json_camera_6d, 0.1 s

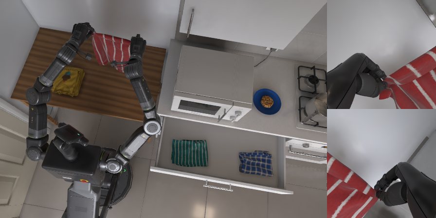R -141 -357 1257, 3 -41 91, 9 -91 -41, 0, tips 12 39 124, 24 49 125, 5 55 126, -10 43 56, -22 42 51. L -386 -418 1266, 19 -37 91, -27 87 41, 0, tips 14 -38 124, 21 -53 126, 3 -52 126, -13 -47 122, -28 -49 109. Base. Camera 2441, 5 -34 -94
{"right": {"position": [-0.141, -0.357, 1.257], "rotation": [-0.995, -0.098, -0.013, 0.094, -0.907, -0.411], "gripper": 0.000, "thumb": [0.012, 0.039, 0.124], "index": [0.024, 0.049, 0.125], "middle": [0.005, 0.055, 0.126], "ring": [-0.010, 0.043, 0.056], "little": [-0.022, 0.042, 0.051]}, "left": {"position": [-0.386, -0.418, 1.266], "rotation": [0.944, 0.323, -0.065, -0.269, 0.869, 0.415], "gripper": 0.000, "thumb": [0.014, -0.038, 0.124], "index": [0.021, -0.053, 0.126], "middle": [0.003, -0.052, 0.126], "ring": [-0.013, -0.047, 0.122], "little": [-0.028, -0.049, 0.109]}, "base": [0.000, 0.000, 0.000]}

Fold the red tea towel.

{"right": {"position": [-0.145, -0.345, 1.255], "rotation": [-0.995, -0.100, -0.019, 0.099, -0.904, -0.416], "gripper": 0.000, "thumb": [0.020, 0.076, 0.104], "index": [0.018, 0.032, 0.116], "middle": [0.005, 0.036, 0.115], "ring": [-0.010, 0.043, 0.056], "little": [-0.021, 0.041, 0.052]}, "left": {"position": [-0.391, -0.404, 1.262], "rotation": [0.947, 0.313, -0.070, -0.257, 0.872, 0.417], "gripper": 0.000, "thumb": [0.020, -0.076, 0.104], "index": [0.019, -0.030, 0.115], "middle": [0.005, -0.041, 0.119], "ring": [-0.013, -0.047, 0.122], "little": [-0.028, -0.049, 0.109]}, "base": [0.000, 0.000, 0.000]}
